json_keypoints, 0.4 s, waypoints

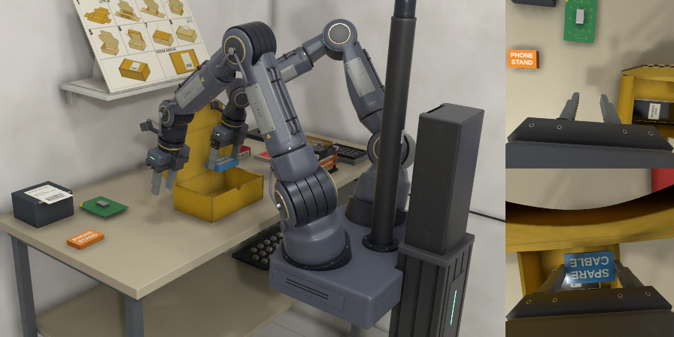R 529 -62 973, 26 0 -97, 1 -100 0, 88. L 517 193 972, 26 0 -97, 0 -100 0, 40. Base. Camera -617 1252 1604, 58 -74 -35, -78 -62 2
{"right": {"points": [497.2, -61.9, 1088.9, 528.2, -7.8, 972.9, 529.0, -116.0, 973.1]}, "left": {"points": [486.3, 193.3, 1087.7, 517.5, 163.6, 971.7, 517.3, 223.3, 971.8]}, "base": [0.0, 0.0, 0.000]}

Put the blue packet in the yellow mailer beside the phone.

{"right": {"points": [498.4, -55.4, 1077.8, 529.5, -3.1, 962.1, 530.4, -106.9, 962.0]}, "left": {"points": [486.3, 192.9, 1087.5, 517.3, 163.3, 971.5, 517.3, 223.0, 971.7]}, "base": [0.0, -0.1, 0.000]}
